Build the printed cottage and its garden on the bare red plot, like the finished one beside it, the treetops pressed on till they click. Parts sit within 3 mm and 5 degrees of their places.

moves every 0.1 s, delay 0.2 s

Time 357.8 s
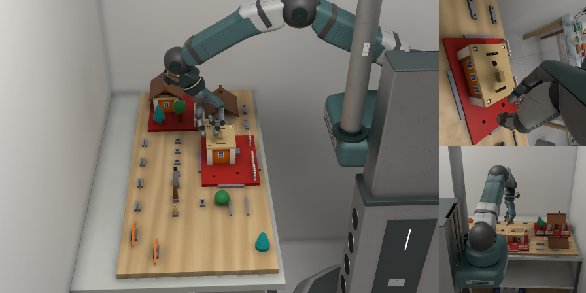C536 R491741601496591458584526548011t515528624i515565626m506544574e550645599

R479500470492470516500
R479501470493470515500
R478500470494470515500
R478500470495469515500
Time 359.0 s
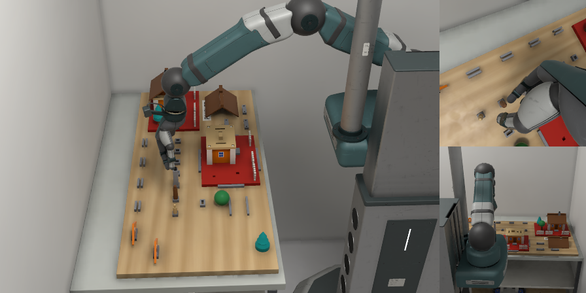C536 R464741563515582444457556571011t515528624i515565626m506544574e551643582

R479499466505470516500
R479499466506470517500
R480499465507471518500
R480501465508472518500
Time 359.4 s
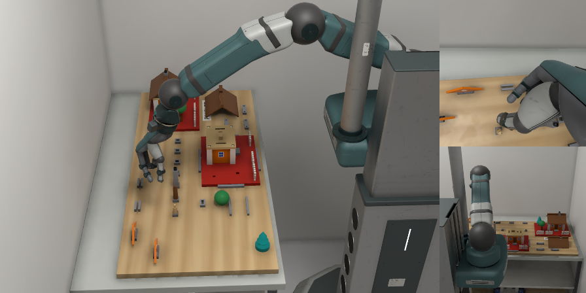C536 R456741550518588457421539547011t515528624i515565626m506544574e550646577

R480504464509472519500
R482512467509475518500
R488532476507483513500
R494551488503491507500
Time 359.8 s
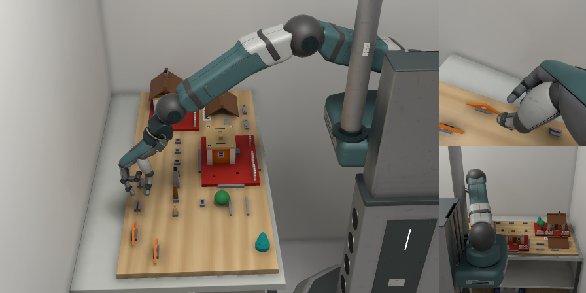C536 R447742536509596473402513513011t515528624i515565626m506544574e549652571

R498553496
R500540499
R501520500
hold
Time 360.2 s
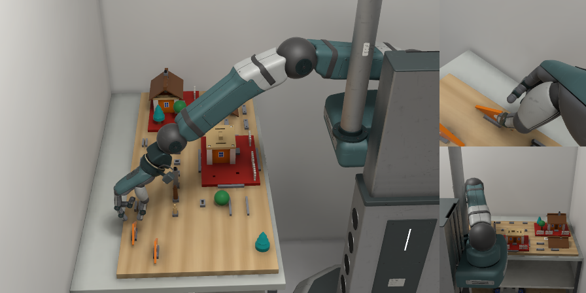C536 R443758530501598481400501496011t515528624i515565626m506544574e545665567

hold
R500500500500500500500
hold
Rt500505500i501494500
hold
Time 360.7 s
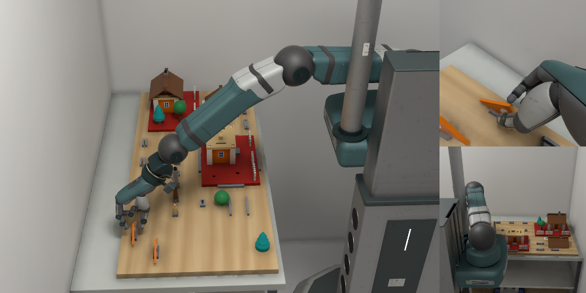C536 R443764530501598480400500496011t515528624i515565626m506544574e545668567

Rt500505500i501494500
Rt500505500i500494500
Rt500505500i500494500
Rt500505500i501494500
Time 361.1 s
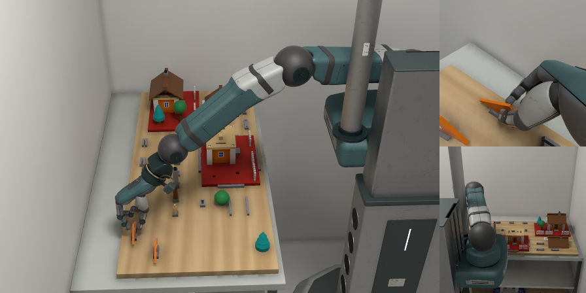C536 R443764530501598480400500496004t515533624i516560626m506544574e545668567

Rt500505500i501494499
Rt500501500i501497499
Rt500503498i500495498m500500498
Rt500504498m500500497
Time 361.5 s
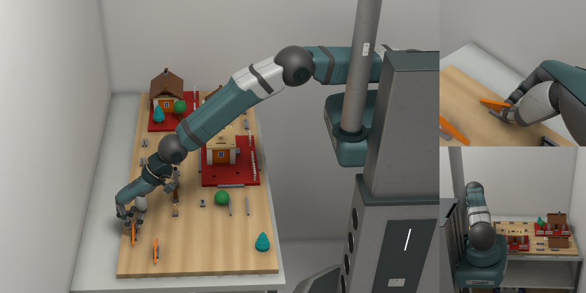C536 R443764530501598480400500496000t515537625i516555626m506544574e545668567

R500498500t500506499i500495499m500500497
R500490500t500505499i501495499m500500497
R501482504
R506481524500503500500
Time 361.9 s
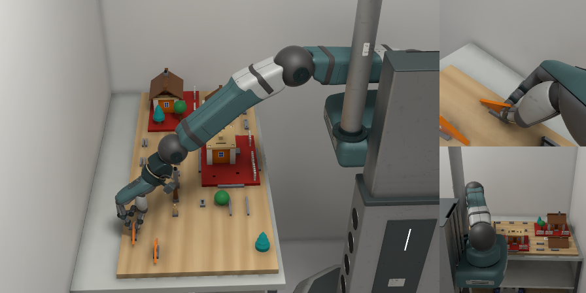C536 R443764530501598480400500496000t515537624i516554626m506544572e545668567

R512488544500506500500
R513505545500506500500
R510520534500505500500
R505520518
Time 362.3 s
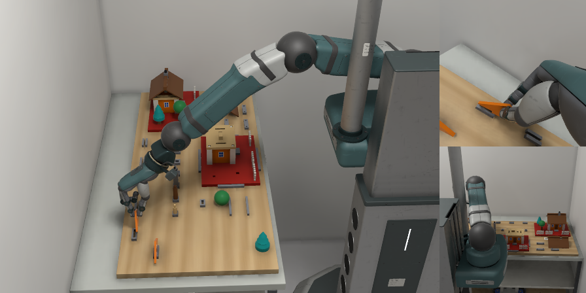C536 R445757539500598480400500500000t515537625i517553626m506544570e546659571

hold
hold
hold
R500501501500500502500
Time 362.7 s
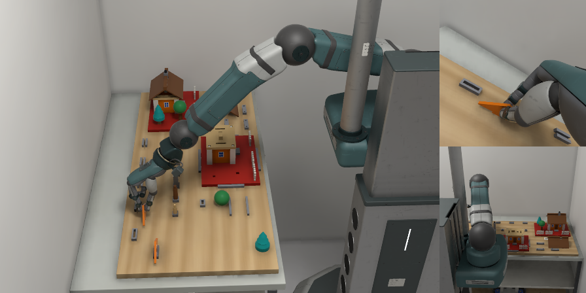C536 R448763547499598480400500505000t515537625i517553626m506544570e546658574

R500503501499500504500
R500503501497503504500
R500503501494507502500
R499503502490511501500t502505499m500500499
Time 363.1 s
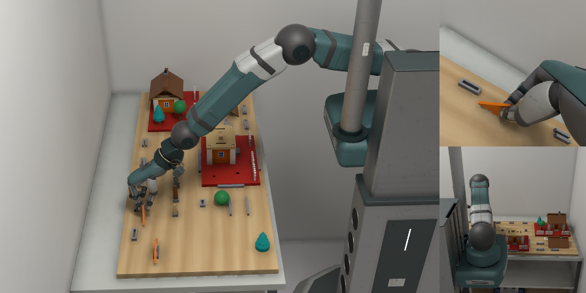C536 R448764548496598480400497505000t515537625i517553626m506544570e546658575

R500502503488514501500
R500502503486515502500
R500502503486514503500
R500502503486514504500
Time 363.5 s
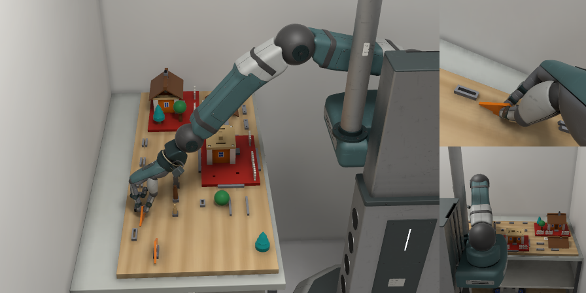C536 R447764548490595469402496519000t516537625i517553626m506544569e545658575

R501502503485513504500
R501503503485513505500
R501503502485512506500
R501503502485511507500
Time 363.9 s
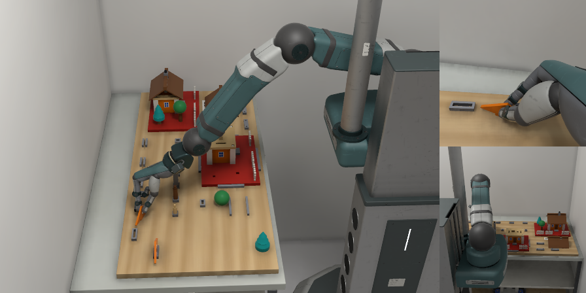C536 R447765549478586453408497539000t516537625i517553626m506544569e545658576

R501503502485510507500
R501503502488508506500
R501502502491505505500
R501501501495503503500
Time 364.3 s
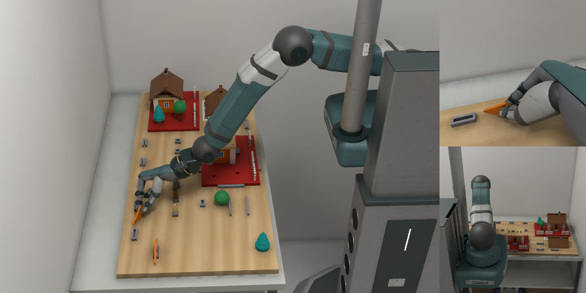C536 R447765549463572441415499553000t517537625i517553626m506544569e544660576

hold
hold
Rt499505498
hold
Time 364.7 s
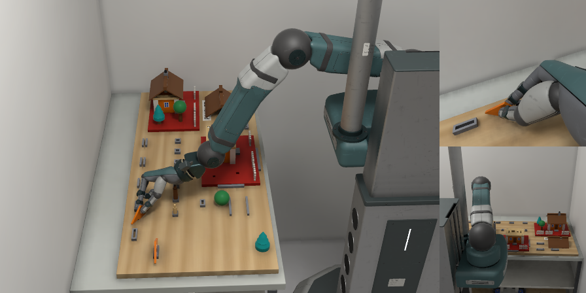C536 R447765549456565437418500557000t517537625i517553626m506544569e544662576

R499501500
hold
hold
hold
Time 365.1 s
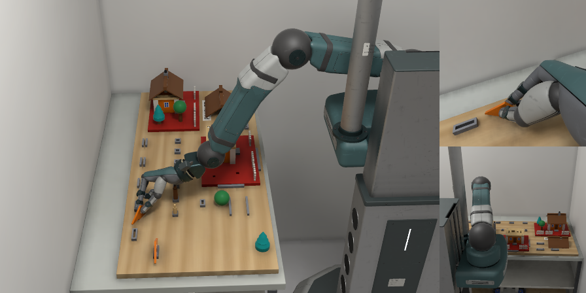C536 R446765549456565437418500557000t516537625i517553626m506544569e544662576

R500476500
R501452503
R505442516500502501500
R510453532500505501500
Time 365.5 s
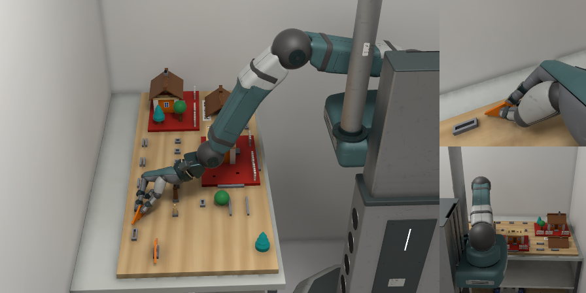C536 R446763549457565437418500557000t516537624i517553626m506544569e545660577

R514472548500507500500
R517489557501508500500
R519498562501509501500
R518500563501510501500
